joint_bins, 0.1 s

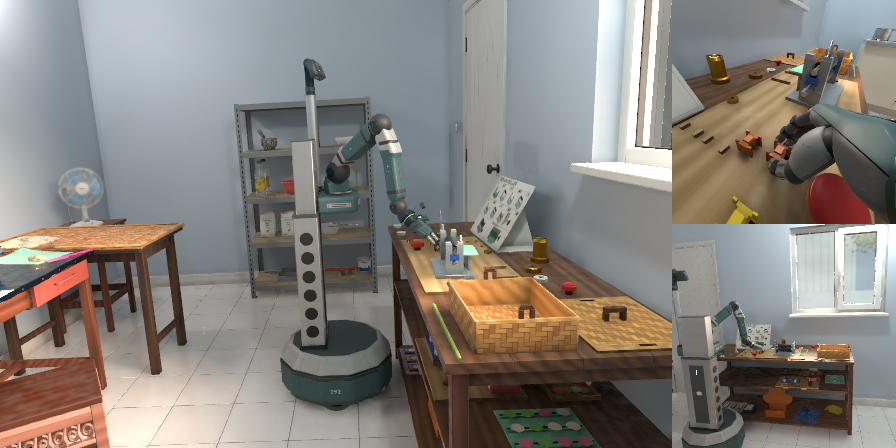R joints 44 46 126 -42 50, 462 -345 32, 58 8 -81, 13 -99 0, 25, tips 16 29 123, 24 70 125, 7 67 124. Torso joints 608. Base. Camera 108 -2320 543, -3 98 -20, 100 2 -5

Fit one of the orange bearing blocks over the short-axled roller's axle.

128 128 128 128 128 96 128 128 128 128 128 128 128 128 128 128 128 128 128
